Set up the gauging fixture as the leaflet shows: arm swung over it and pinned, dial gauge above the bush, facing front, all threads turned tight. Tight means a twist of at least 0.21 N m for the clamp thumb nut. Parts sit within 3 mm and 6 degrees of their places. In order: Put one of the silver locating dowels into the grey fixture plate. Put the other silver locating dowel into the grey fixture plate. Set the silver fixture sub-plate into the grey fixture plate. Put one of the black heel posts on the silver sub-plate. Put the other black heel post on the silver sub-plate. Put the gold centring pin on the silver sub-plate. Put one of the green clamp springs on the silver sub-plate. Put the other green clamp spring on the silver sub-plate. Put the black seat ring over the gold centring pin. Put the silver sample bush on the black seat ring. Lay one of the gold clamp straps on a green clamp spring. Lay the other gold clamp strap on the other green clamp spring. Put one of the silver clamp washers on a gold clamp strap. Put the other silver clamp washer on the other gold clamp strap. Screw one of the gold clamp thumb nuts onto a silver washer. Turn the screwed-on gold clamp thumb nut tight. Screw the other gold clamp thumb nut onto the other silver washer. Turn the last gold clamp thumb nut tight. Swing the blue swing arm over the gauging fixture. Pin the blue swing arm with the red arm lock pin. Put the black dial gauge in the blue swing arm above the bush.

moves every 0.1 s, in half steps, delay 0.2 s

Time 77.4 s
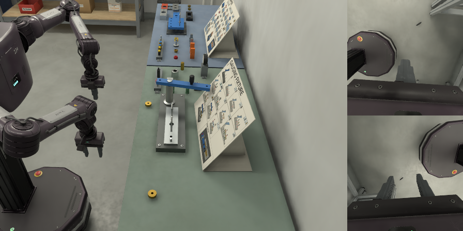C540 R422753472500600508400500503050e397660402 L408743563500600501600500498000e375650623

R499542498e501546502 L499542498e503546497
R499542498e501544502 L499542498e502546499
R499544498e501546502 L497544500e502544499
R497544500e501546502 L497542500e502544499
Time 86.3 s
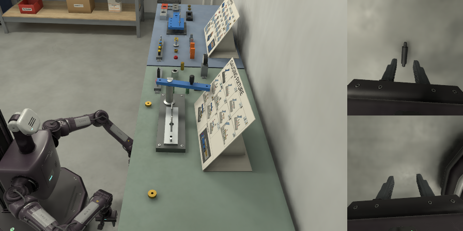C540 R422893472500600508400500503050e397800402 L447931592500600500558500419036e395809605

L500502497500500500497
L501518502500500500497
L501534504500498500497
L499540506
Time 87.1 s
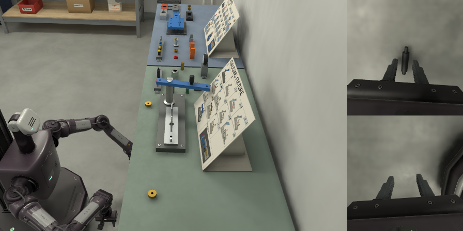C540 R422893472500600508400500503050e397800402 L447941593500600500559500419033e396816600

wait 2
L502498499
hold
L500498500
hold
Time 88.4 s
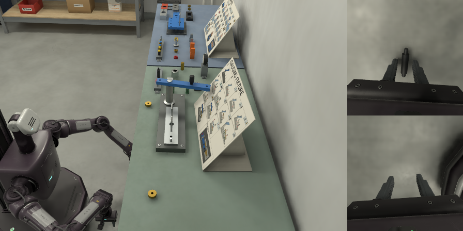C540 R422893472500600508400500503050e397800402 L448942593500600500559500419033e396817599

hold
L500498500500500500467
hold
hold
hold
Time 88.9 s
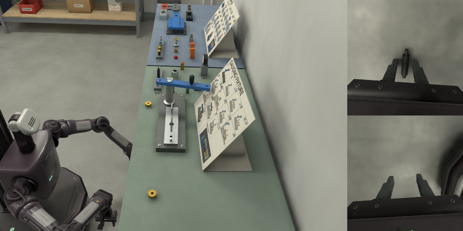C540 R422893472500600508400500503050e397800402 L448943593500600500559500419031e396818599

hold
hold
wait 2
L499480498
L499462498
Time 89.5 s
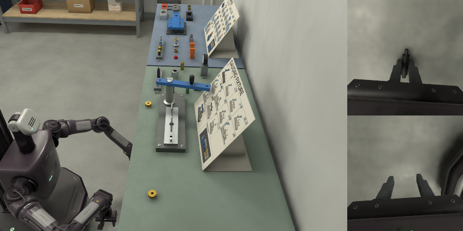C540 R422893472500600508400500503050e397800402 L448943593500600500559500419015e396818599

L500442500502506499500
L496428495500514500500
L488408489501526502500
L476398481501540502500
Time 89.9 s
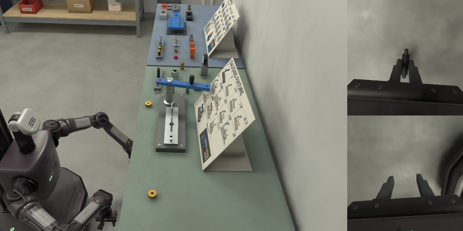C540 R422893472500600508400500503050e397800402 L447931592501600500555500416015e394809605

L464398470500548500500
L453406459498550501500
L441418448500552503500
L434428440501552502500
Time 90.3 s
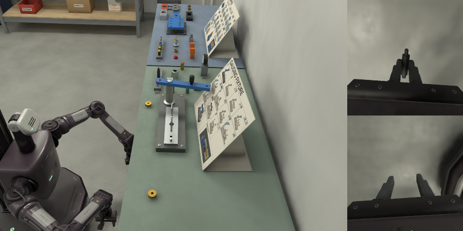C540 R422893472500600508400500503050e397800402 L440910586501600500524500403015e387796615

L428438435500552500500
L426444434500552500500
L426446434500552500500
L429446434500550503500
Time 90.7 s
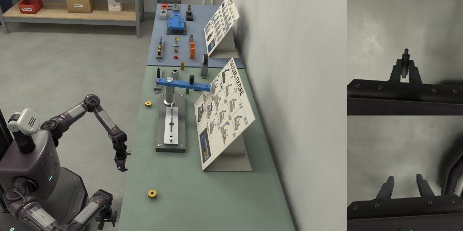C540 R422893472500600508400500503050e397800402 L425896572501600500484500401015e381789619

L437454443500548503500
L447462453500546500500
L463472465500534500500
L476482478501520502500
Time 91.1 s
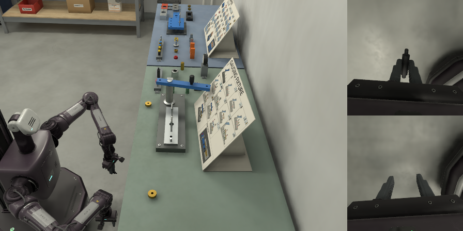C540 R422893472500600508400500503050e397800402 L411886559501600500449500414015e381786619

L487492487500510503500
hold
L500498500
hold
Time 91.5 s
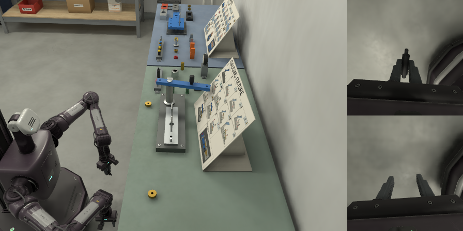C540 R422893472500600508400500503050e397800402 L408883556500600500440500420015e382785618

hold
R499496498 L500496500
R499490498e500490500 L500490500e500490500
R500482500e501482502 L499482498e501480502
R498476501e501478502 L499474498e503476500
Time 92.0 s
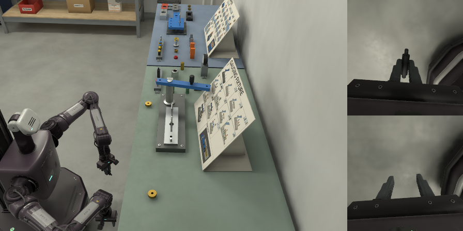C540 R422892472500600508400500503050e397799401 L408882556500600500441500420015e382784618

R498472501e501474502 L500470500e501472502
R500466500e501468502 L500466500e501466502
R500458500e501460502 L500458500e502460499
R499454498e500458500 L500452500e500458500
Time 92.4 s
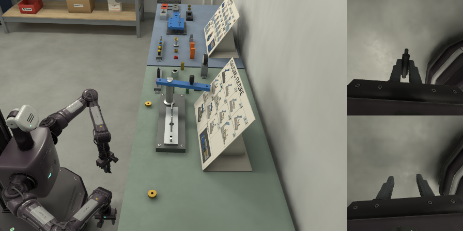C540 R422886472500600508400500503050e397793402 L408876556500600500441500420015e382778618

R499450498e500458500 L497448500e498458501
R500452500e500458500 L500452500e498458501
R500460500e501464502 L500462500e502462499
R500466500e501468502 L500466500e503466500
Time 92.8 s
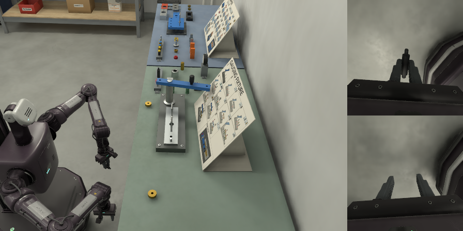C540 R422876472500600508400500503050e397783401 L408866556500600500441500420015e381768618

R500462500e501464502 L499460498e503462500
R500458500e501460502 L500458500e502458499
R499464498e501466502 L500464500e502464499
R499466498e500470500 L500466500e500470503
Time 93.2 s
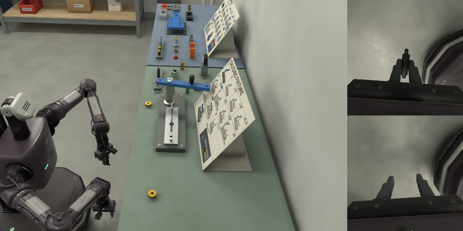C540 R422867472500600508400500503050e397775401 L408857556500600500441500420015e382760618

R500464500e501466502 L497464500e501466502
R500460500e501460502 L499458498e501460502
R497460500e501462502 L499458498e503458500
R498458501e501460502 L500456500e502458499
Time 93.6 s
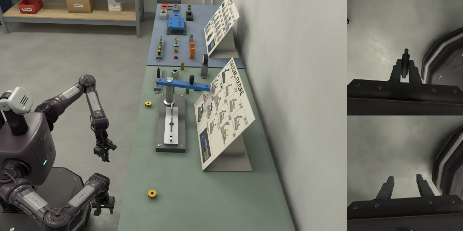C540 R422859472500600508400500503050e397767401 L408849556500600500441500420015e381752618

R500462500e501462502 L500462500e502462499
R499466498e501468502 L500466500e501466502
R499464498e500466500 L499464498e503464500
R500458500e501462502 L497458500e501458502
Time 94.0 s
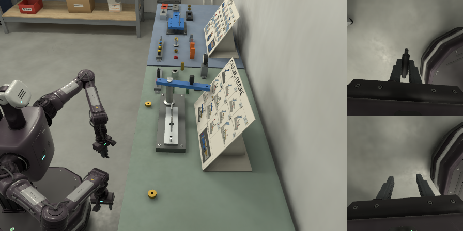C540 R422851472500600508400500503050e397759401 L408841556500600500440500420015e382744618

R500454500e501458502 L500454500e502458499
R499460498e501460502 L500458500e502460499
R499466498e501466502 L499464498e503464500
R500460500e501464502 L499460498e501462502
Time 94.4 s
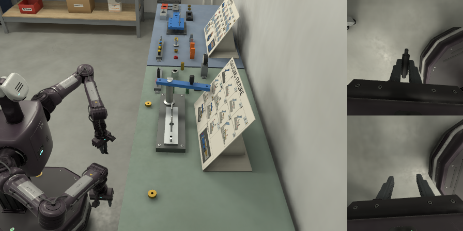C540 R422842472500600508400500503050e397750401 L408832556500600500441500420015e382735618

R498458501e501460502 L500458500e501458502
R497456500e501458502 L498456501e500458500
R499462498e501464502 L497460500e502462499
R500464500e501466502 L499462498e501464502
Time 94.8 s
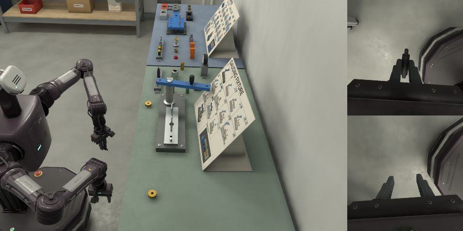C540 R422833472500600508400500503050e397741401 L408823556500600500441500420015e381726618

R500462500e501464502 L499462498e503462500
R500458500e501460502 L500458500e502460499
R499464498e501466502 L500462500e502464499
R497468500e501470502 L499468498e503470500
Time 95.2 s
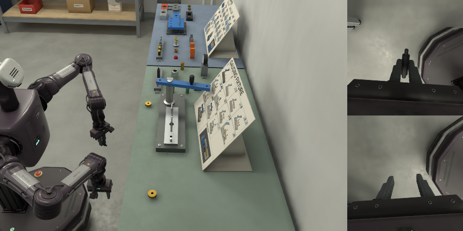C540 R422825472500600508400500503050e397733401 L408815556500600500441500420015e381718618

R497464500e501466502 L497466500e503466500
R500460500e501462502 L498460501e502460499
R500462500e501464502 L500460500e502462499
R499466498e501468502 L499464498e503466500
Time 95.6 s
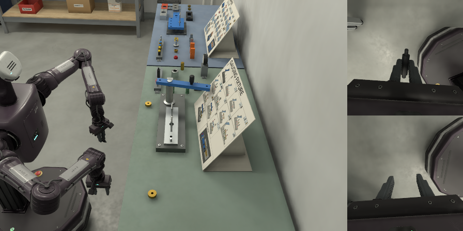C540 R422817472500600508400500503050e397725401 L408807556500600500441500420015e381710618

R499460498e501462502 L499460498e503460500
R499456498e501458502 L499456498e501456502
R497458500e501460502 L499458498e501460502
R497460500e501462502 L500458500e502462499
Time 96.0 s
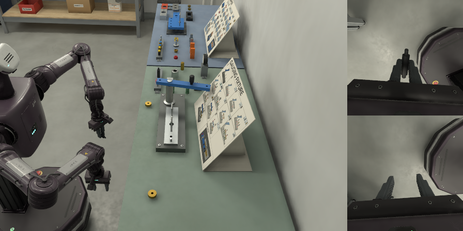C540 R422809472500600508400500503050e397717401 L408799556500600500441500420015e381702618

R500464500e501466502 L498464501e502464499
R500466500e501468502 L497466500e503464500
R499464498e501464502 L499464498e504464499
R497466500e501462502 L499464498e504460499
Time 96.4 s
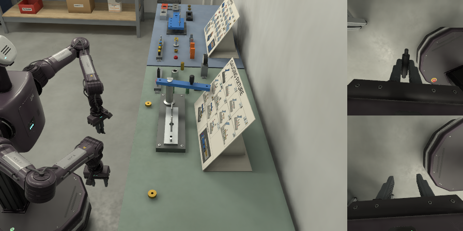C540 R422801472500600508400500503050e397709401 L408791556500600500440500420015e381694618

R497470500e503466503 L497470500e504462499
R498476501e503476503 L499476498e504474499
R500484500e501486502 L499482498e501484502
R499490498e500492500 L499488498e500490503
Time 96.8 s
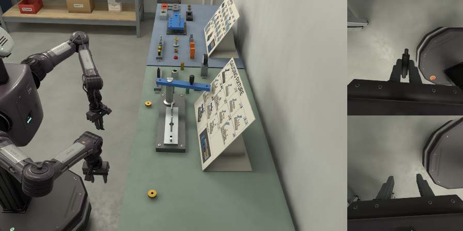C540 R422795472500600508400500503050e397701402 L408785556500600500441500420015e382686618

hold
hold
L498496501
R500494500 L498494501
R497490500e501492502 L499490498e502492499
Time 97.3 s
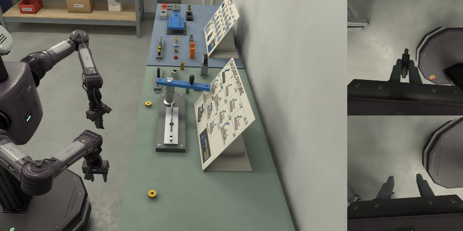C540 R422794472500600508400500503050e397700402 L408784556500600500441500420015e382685618

R497484500e501486502 L499484498e503484497
R499478498e501480502 L499476498e503478500
R500472500e501472502 L499470498e503472500
R499466498e501468502 L497466500e503464500
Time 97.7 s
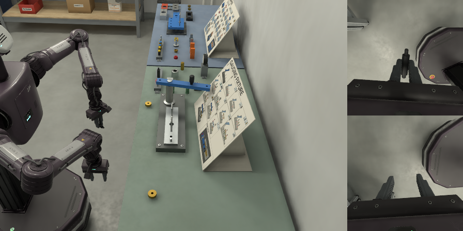C540 R422791472500600508400500503050e397697401 L408781556500600500440500420015e382682618

R497460500e501462502 L497462500e503460500
R497454500e501458502 L499454498e501456502
R498450501e501456502 L500448500e500454500
R499448498e500454500 L500446500e498456501
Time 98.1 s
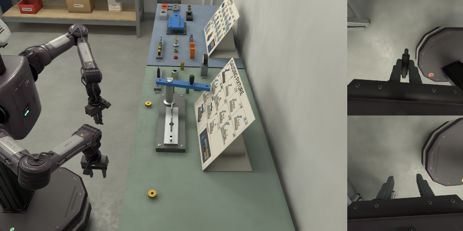C540 R422783472500600508400500503050e397689401 L408773556500600500440500420015e382674618

R499450498e500456500 L497450500e500458500
R499454498e501458502 L497454500e502456499
R499460498e501462502 L499460498e503460497
R499464498e501466502 L499464498e503464500
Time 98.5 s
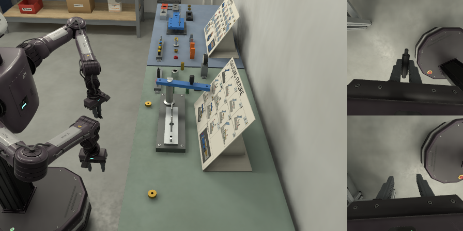C540 R422772472500600508400500503050e396679401 L408762556500600500441500420015e381664619

R500462500e501464502 L499460498e503462500
R500458500e503460503 L500456500e501458502
R497460500e503460503 L497460500e503458500
R497458500e501458502 L497458500e503458497
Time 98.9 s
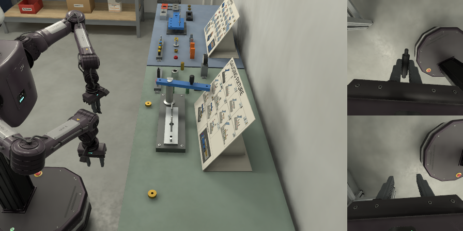C540 R422764472500600508400500503050e396671401 L408754556500600500440500420015e381655618

R497458500e501460502 L499458498e503458500
R499456498e501460502 L499456498e503458500
R499454498e501458502 L499454498e501458502
R499458498e501458502 L497456500e502458499
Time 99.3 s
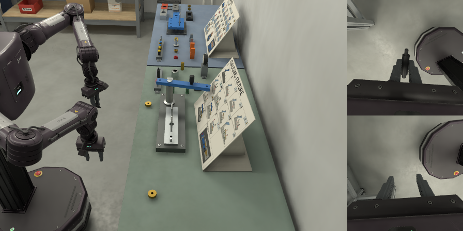C540 R422755472500600508400500503050e396661401 L408745556500600500440500420015e381646618

R497460500e501462502 L497458500e502460499
R497464500e501466502 L499462498e503464497
R499466498e501468502 L499466498e503466500
R499464498e501466502 L499464498e504464499
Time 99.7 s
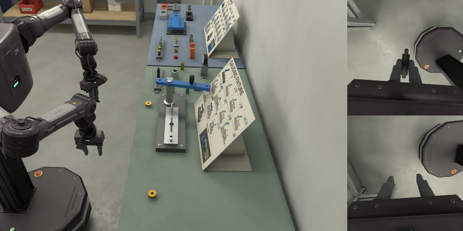C540 R422746472500600508400500503050e397653401 L408736556500600500441500420015e381638618

R499458498e501460502 L499458498e503458500
R497458500e501458502 L497456500e502458499
R497462500e503464503 L497462500e503462500
R497460500e503462503 L497460500e503460500
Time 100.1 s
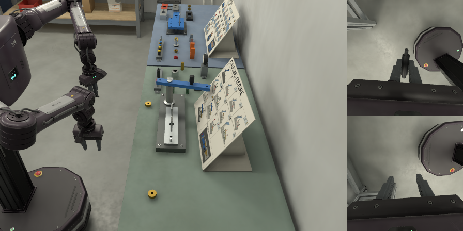C540 R422737472500600508400500503050e396644401 L408727556500600500440500420015e381629618

R499456498e501458502 L499454498e503458497
R499458498e501460502 L499456498e502458499
R499464498e501466502 L499464498e503464500
R497462500e501464502 L497462500e503462500
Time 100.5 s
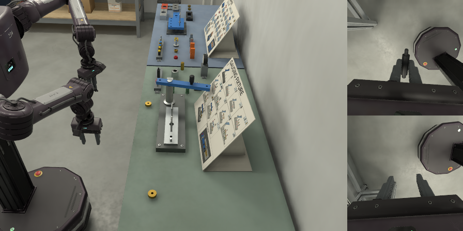C540 R422729472500600508400500503050e396635401 L408718556500600500441500420015e381620618

R497458500e503458503 L497458500e503456500
R497456500e503458503 L497456500e503458497
R497458500e501462502 L499458498e503460500
R499456498e501460502 L499456498e503458500
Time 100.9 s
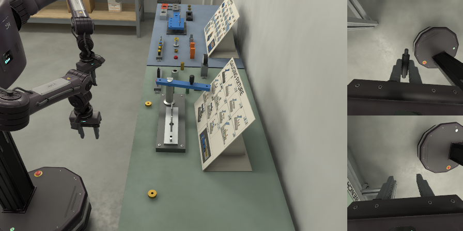C540 R422720472500600508400500503050e396627401 L408710556500600500441500420015e381612618

R499456498e501456502 L499454498e503456497
R499460498e501462502 L497458500e502460499
R497464500e501466502 L497464500e503464500
R497460500e503462503 L497462500e503462500
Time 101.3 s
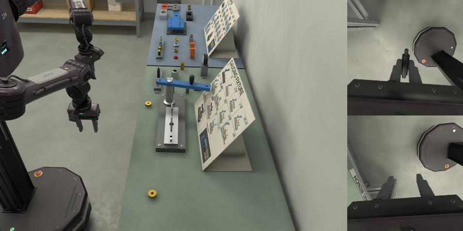C540 R422711472500600508400500503050e396618401 L408701556500600500441500420015e381603619

R497458500e503460503 L499456498e503458497
R499464498e501466502 L499462498e503464497
R499468498e501470502 L496468498e503470500
R499466498e501466502 L496466498e504464499
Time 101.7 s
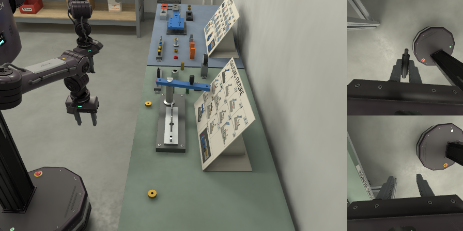C540 R422702472500600508400500503050e396609401 L408692556500600500441500420015e381594618

R497466500e503464503 L499466498e507460496
R497474500e503468503 L499472498e507464496
R497480500e503478503 L497480500e503478500
R497486500e501488502 L497486500e503488497
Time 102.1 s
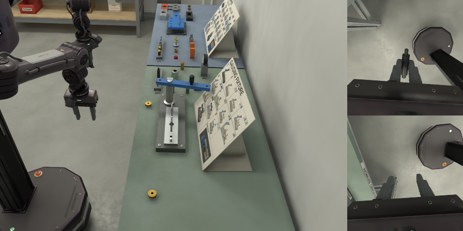C540 R422695472500600508400500503050e397602402 L408686556500600500440500420015e382587618

R496492498e500496500 L497490500
Re501496502 L499494498
hold
hold
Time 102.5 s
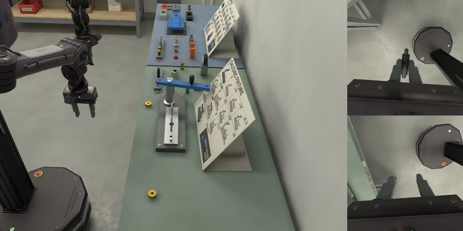C540 R422694472500600508400500503050e397600401 L408683556500600500440500420015e382585618

hold
B502500500
B507500500
B513500500
B519500500
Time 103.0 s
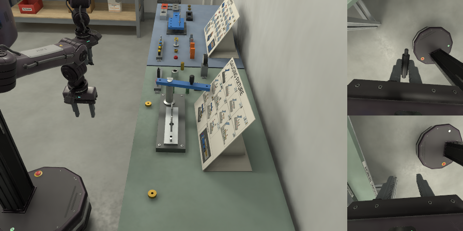C540 R422693472500600508400500503050e398600401 L408683556500600500441500420015e383585618

L503500497500500500500 B524500500
R502500499 B530500500
B535500500
B539501500
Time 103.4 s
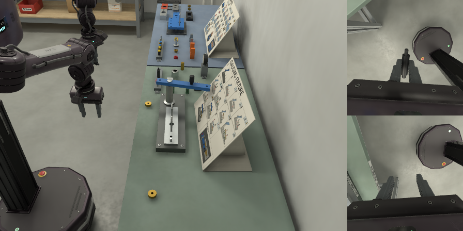C540 R431693472500600508400500503050e408600401 L418683556500600500441500420015e394585618

B541501500
B544500501
B547500501
B548500500
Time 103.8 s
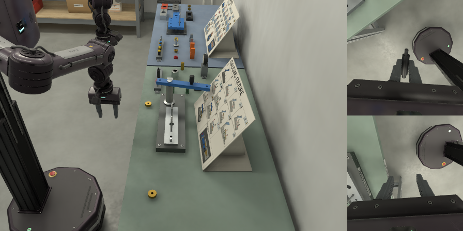C540 R449693471500600508400500503050e426600401 L435683556500600500441500420015e412585618

B548500500
B548500500
B548501500
B545501500
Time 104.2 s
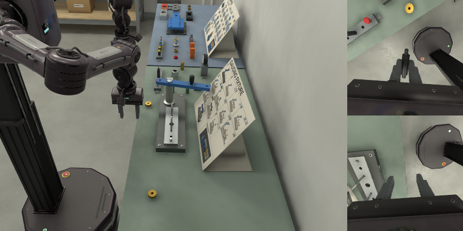C540 R470693471500600508400500503050e448600401 L457683555500600500441500420015e433585617

B542500500
B539500500
L494496499 B536500501
B531500501
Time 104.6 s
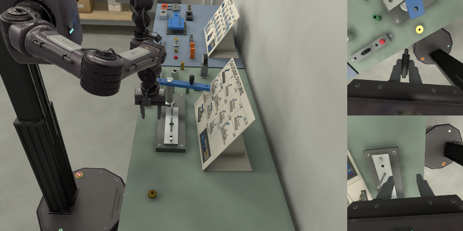C540 R490693471500600508400499503050e467600400 L476684555500600500441500420015e452585617

B526500500
B520500499
B514500500
B508500500
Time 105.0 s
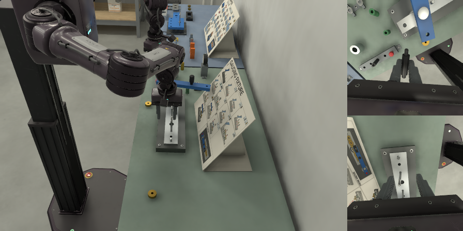C540 R503693470500600508400499503050e479600400 L489683555500600500441500419015e463585617

hold
hold
hold
hold
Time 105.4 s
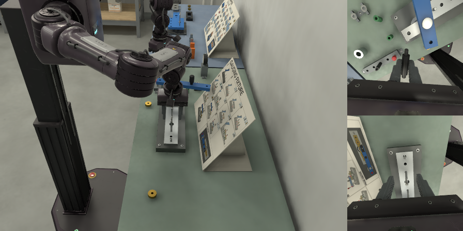C540 R506693470500600508400500503050e481600400 L492683555500600500441500419015e465585617

hold
hold
hold
hold
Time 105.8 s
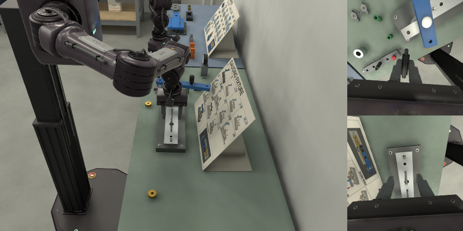C540 R506693470500600508400500503050e481600400 L492683555500600500441500419015e465585617

R494500484504500499480 L493500480500504500500
R493500467507500499500 L491504458500510500500
R489504444513502500500 L488508427500520500500
R487506425517502499500 L485512401500528500500
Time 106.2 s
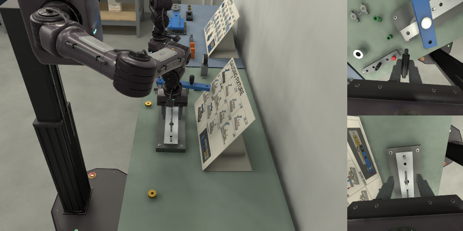C540 R506693468500600510400500503050e478600396 L491684552500600500439500421015e469585614

R486508408520502499500 L480514386502534499500e585504403
R483508402522502498500 L479516382500536500500e578506388
R483508405520502499500 L479516382499538498500e566512380
R483508410519502497500 L478518383499538498500e554518374
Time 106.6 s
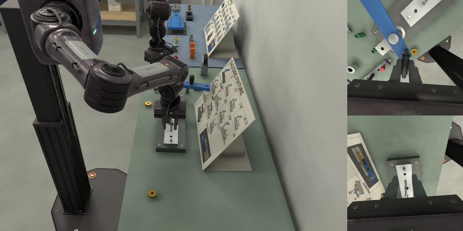C540 R503695451501597523400500504030e458600379 L489687531500600501423500436015e487586593

R487510425519502497500 L478524386500538500500e541520374
R490514441517502499500 L479532390498538501500
R494514461513500500500 L483546395497538500500
R496512480510500499500 L485560403499538498500
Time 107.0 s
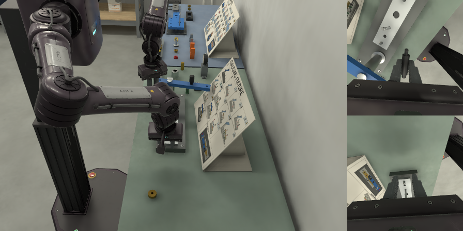C540 R501698432502593537400500506030e441599371 L485692504500600501408500461015e497591565

R498506494 L485578419499536498500
L486590436497536500500
L492588460497536500500
L496578480499532498500e483560467
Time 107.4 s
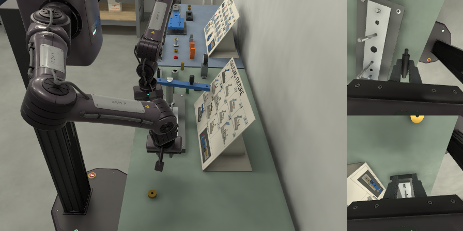C540 R500700428503590543400500506030e439599371 L482708484500600501401500489015e496602543

L498560494499522498500e485562492
L500540503500512500500e488548505
L501518504500506500500e493526501
hold
